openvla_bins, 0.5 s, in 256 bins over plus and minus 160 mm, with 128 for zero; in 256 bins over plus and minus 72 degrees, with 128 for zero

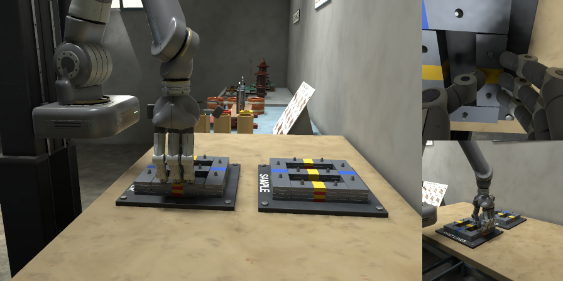R -73 70 845, 1 97 24, -11 24 -96, 15, tips 0 -21 176, 30 18 178, 0 17 178, -30 17 178. Base. Camera 334, -1 -97 -24

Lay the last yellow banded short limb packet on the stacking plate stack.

128 128 128 128 128 128 92 128 93 135 128 156 131 128 156 132 128 156 132 128 128 128
